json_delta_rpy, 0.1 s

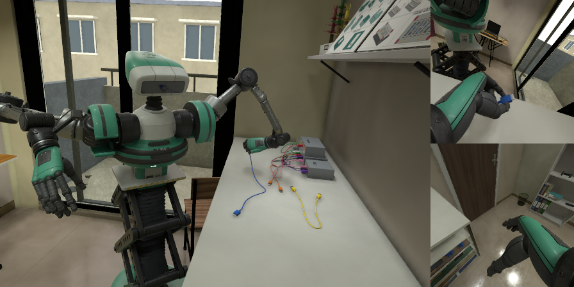R 416 -336 215, 15 44 -88, 94 -34 -1, 96, tips 15 -12 123, 21 106 124, 4 106 125, -13 107 122, -28 104 102. L 12 527 126, -82 26 -51, 30 95 0, 5, tips 16 -32 124, 15 -61 126, 7 -43 67, -10 -41 59, -21 -41 54. Base. Camera 1141 -395 568, -81 51 -29, 52 85 5

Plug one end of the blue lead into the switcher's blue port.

{"left": {"position": {"x": -0.2, "y": 0.9, "z": -0.3}, "grip": 0.00, "middle": {"middle_x": 0.1, "middle_y": -1.1, "middle_z": 0.3}}}
